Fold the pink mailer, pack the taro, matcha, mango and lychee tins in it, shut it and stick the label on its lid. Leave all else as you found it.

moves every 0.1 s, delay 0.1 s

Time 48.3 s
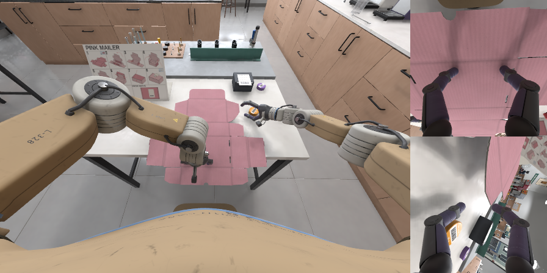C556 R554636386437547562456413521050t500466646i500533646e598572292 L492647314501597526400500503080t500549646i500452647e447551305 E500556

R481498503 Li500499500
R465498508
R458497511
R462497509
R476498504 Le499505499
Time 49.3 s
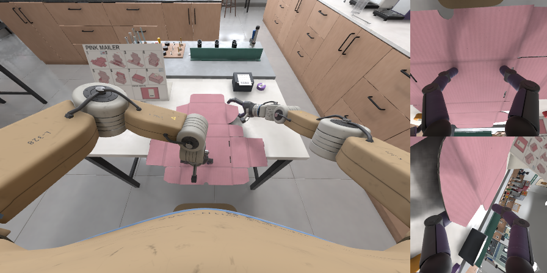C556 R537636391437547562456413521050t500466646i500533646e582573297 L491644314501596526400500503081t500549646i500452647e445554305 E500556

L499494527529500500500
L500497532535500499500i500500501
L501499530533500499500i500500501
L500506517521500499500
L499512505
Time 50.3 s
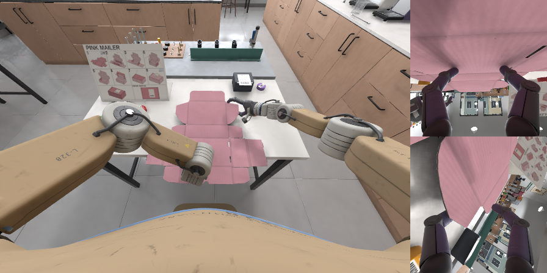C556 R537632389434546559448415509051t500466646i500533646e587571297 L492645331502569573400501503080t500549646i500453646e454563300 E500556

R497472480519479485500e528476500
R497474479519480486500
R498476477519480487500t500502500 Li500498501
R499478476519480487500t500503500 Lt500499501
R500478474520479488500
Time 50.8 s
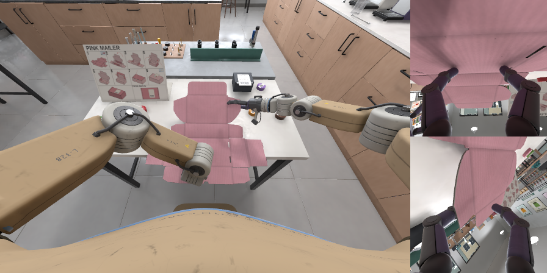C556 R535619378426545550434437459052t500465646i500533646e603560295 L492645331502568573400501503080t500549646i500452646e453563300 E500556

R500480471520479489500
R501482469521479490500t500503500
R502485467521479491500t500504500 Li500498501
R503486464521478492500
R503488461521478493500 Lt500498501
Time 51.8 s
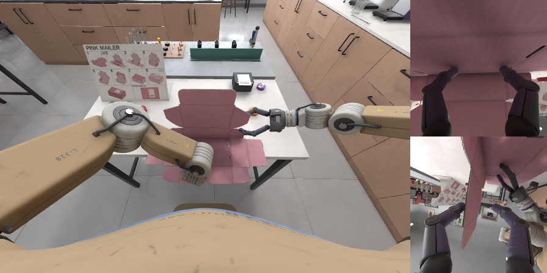C556 R538608338411540522484518403050t500467646i500533646e624544283 L492645331502569573400501503080t500549646i500452647e453563300 E500556

R502517457525484495500e513513480
R502522459526486495500
R502523465524489496500
R501520474519492497500e504512490
R500512485511495498500t500501499e502509494
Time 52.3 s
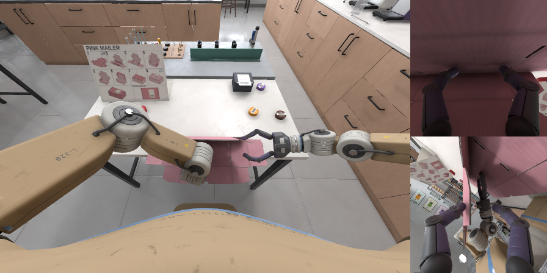C556 R540619317410540518510559420049t500467646i500533646e630549274 L492645331503568573400501503080t500548646i500452647e453563301 E500556

R499500498501499499500 Li500497500
R498485516487505502500
R497473532477510504500
R497472540473513504500
R497476543473514505500t500501500
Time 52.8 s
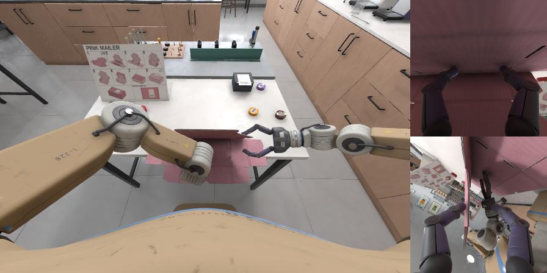C556 R539613325410540518502544410049t500467645i500533646e629549274 L492645331502569573400501503080t500548646i500452646e453563301 E500556

R499482544474515505500 Li500497501
R501486545475518504500
R504492545476520504500t500500501
R509498543478521504500
R520503541478522505500t500499500
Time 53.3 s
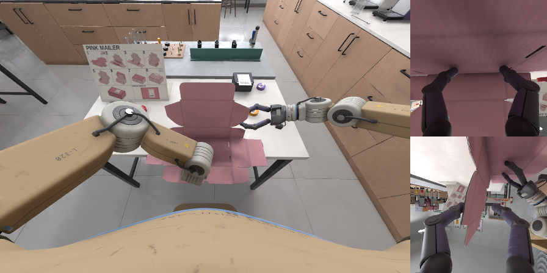C556 R541607350413542527470497405049t500468646i500533646e624548282 L492645331502569573400501503080t500548646i500452646e453563300 E500556

R527505535481520505500t500499500
R518503519489512503500 Lt500499501
R505501505
R499499500
Lt500499500
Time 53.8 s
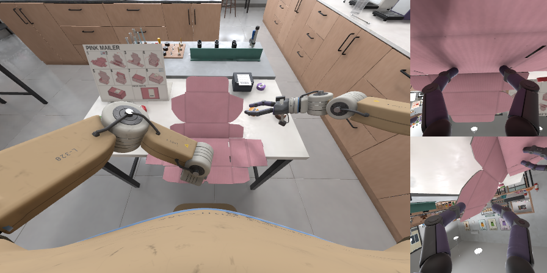C556 R550609362418544536450474417050t500467646i500533646e620551285 L492645331502569573400501503080t500549646i500452647e453563300 E500556

R499499499
R499510496495500499500 L499501498
R500524492489500499500 L498496498498500501500
R500531491486500499500 L498493502489500501500
R500533489485500499500 L499492506478499501500i500499500
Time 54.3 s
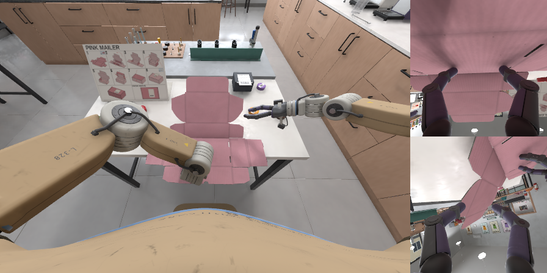C556 R550616360418548531450466420050t500467646i500533646e619552286 L492644330502571570400500503081t500548646i500450647e453562300 E500556

R500533490485501499500 L500493508472500501500t500501500i500502500
R500533490485501499500 L500494509471500500500
R500533490485500499500 L500494510470500500500
R500532491486500499500 L500495510470500500500
R492521493490500499500 L501499506480500499500
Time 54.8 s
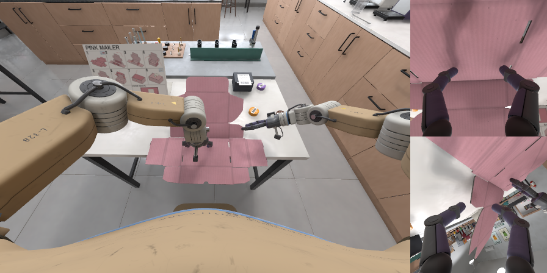C556 R551635354419556516449445433050t500467646i500533646e609560291 L492643335499596526400498502081t500549646i500451647e445551306 E500556

R483506496 L500506500492500499500
R477500497 L498509498
R476497497 L498509498
R486493488 L498508498
R497488475e526488488 L498507498500500501500
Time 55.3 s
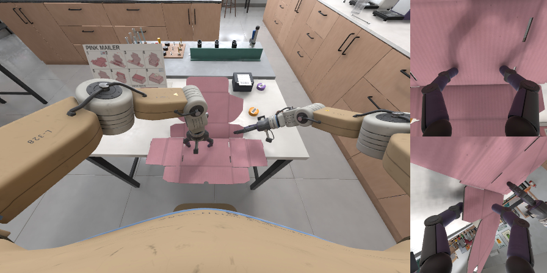C556 R541639353419557513449442437050t500467646i500533646e603564294 L493645336501599514400501502080t500549646i500452646e449552305 E500556

R497483469
R489482469 L497507498
R480485474 Lt500499500i500499501
R473489480
R468493488t500502499 Lt500499500
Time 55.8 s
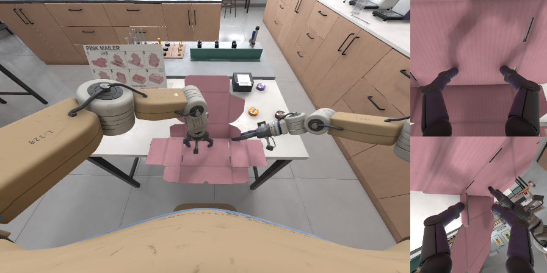C556 R535632339419557514448442437052t500465646i500533646e615559287 L493645336501599514400501502080t500549646i500452646e449552305 E500556

R465497495t500503499
R465502504 Lt500499501
R467508510 Li500499501
R474512514
R483513515
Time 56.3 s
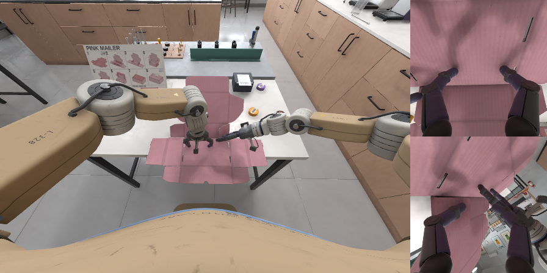C556 R518634340419557513449442437049t500468645i500533646e607562292 L493645336501599514400501502080t500549646i500452646e449552305 E500556

R491508510t500500501 Lt500499500
R497502502t500499501
R512493495 Li500500502
R529484489
R541484493t500498500 Lt500499501
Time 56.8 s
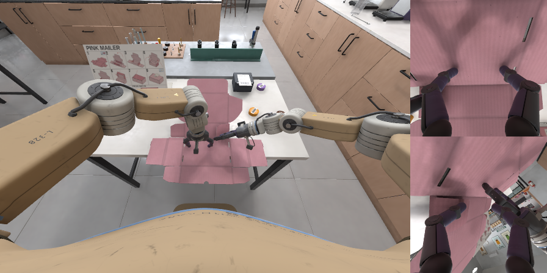C556 R519635342419557513449442437048t500468646i500533646e603564294 L493645336501599514400501502080t500549646i500452646e449552305 E500556

R547490501e524485490
R533495503t500499500
hold
hold
R499499499 Lt500498500i500499501
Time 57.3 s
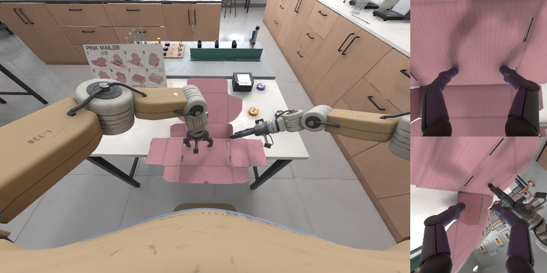C556 R534631342419557513449442437050t500466646i500533646e613558289 L493645336501599514400501502080t500549646i500452647e449552305 E500556

Li500499501
hold
hold
R499500500
hold
hold
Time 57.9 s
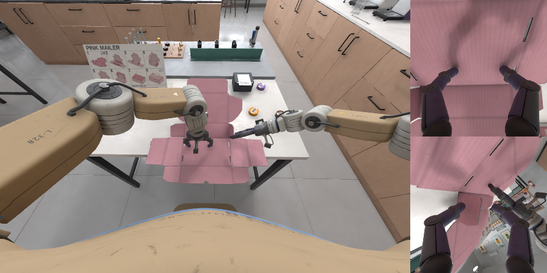C556 R535631342419557513449442437050t500466646i500533646e613558289 L493645336501599514400501502080t500549646i500452646e449552305 E500556

hold
R498500482512497494500
R496502465524493489500
R496501458528491487500 Lt500498501
R496502458529491487500 Li500498502
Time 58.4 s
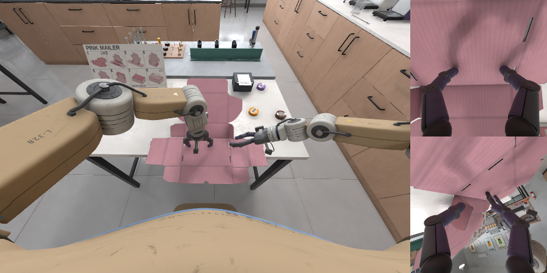C556 R534633333424562522448464422050t500466646i500533646e619557285 L493645336501599514400501502080t500549646i500452646e449552305 E500556

R495503458529491487500
R495503459529491487500
R495503457530490487500e508517479 Lt500498500
R495503458529490487500
R495504459529491487500 Li500498501
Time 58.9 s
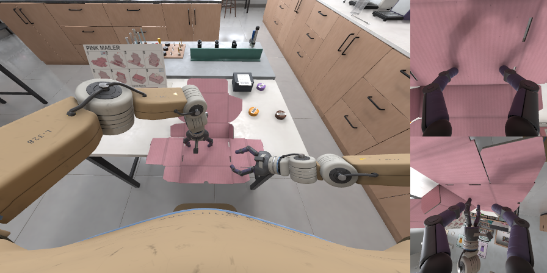C556 R532634311434561544462523410050t500466646i500533646e626562274 L493645337502599514400501502080t500548646i500452647e449552306 E500556

R496504460529491488500
R496506460530491487500
R494510465528492488500
R486522480519496492500 Li500499500
R475531497509498497500
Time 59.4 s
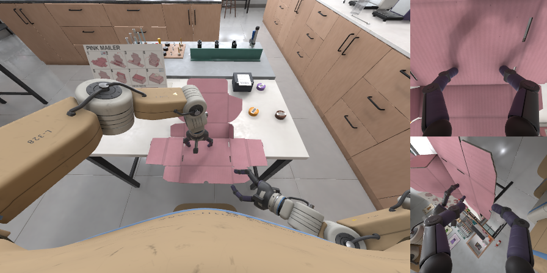C556 R529639291439550561486570430050t500466646i500533646e623581257 L493645337502599514400501502080t500548646i500452647e449552306 E500556

R464522516e465524515
R461503528500501500500e468514525 Li500499501
R476485521496503503500 Lt500499500
R493473510492505507500
R503469508489508510500
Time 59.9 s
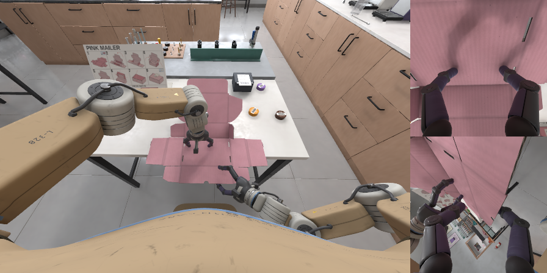C556 R515643300439548563483570431052t500466646i500535647e608592262 L493645337501599513400501502080t500548646i500451646e450552305 E500556

R503470513488510513500i500497500
R503473519486511515500i500493500
R504479524485512516500i500491499
R504485529485512516500i500490499
R503492532487511514500i500489499 Lt500499501i500499502
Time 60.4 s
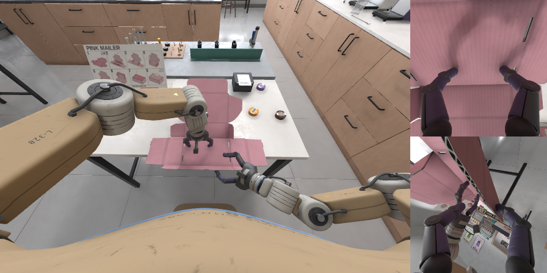C556 R517630309439548563454543423056t500466646i500539647e614585267 L493645337501599514400501502080t500549646i500452646e449552306 E500556

R502497533492507509500i500488499
R501501532i500488498e499486518
R501506529i500488498e496490516
R501509524e495494512
R501507515i500490499
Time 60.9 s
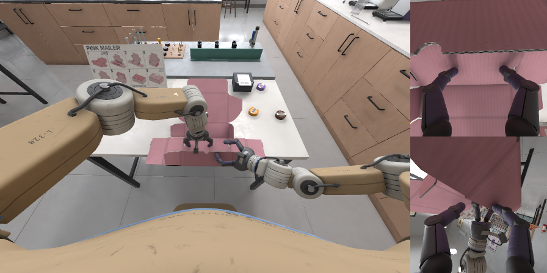C556 R518631325439548563444530423051t500466646i500533646e614578275 L493645337501599514400501502080t500548646i500452647e449552306 E500556

R501502503i500492499
R501494487
R502489472501500498500i500494499 Lt500499500i500499501
R506492465503498496500i500497500
R512498465506496494500i500499500
